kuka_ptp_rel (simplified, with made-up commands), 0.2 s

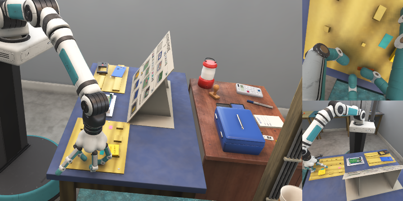R joints 32 66 56 -2 59 -16, 643 -373 5, -5 -1 -100, 97 -24 -5, 32, tips 0 -24 132, 112 -37 129, 14 19 132, -14 20 133, -113 -37 129. Torso joints 675. Base. Camera 1024 -1135 786, -21 84 -51, 94 31 12

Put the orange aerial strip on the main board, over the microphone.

PTP_REL {A1 0.03, A2 -0.10, A3 0.02, A4 0.00, A5 0.07, A6 -0.04}
GRIP(32.7)
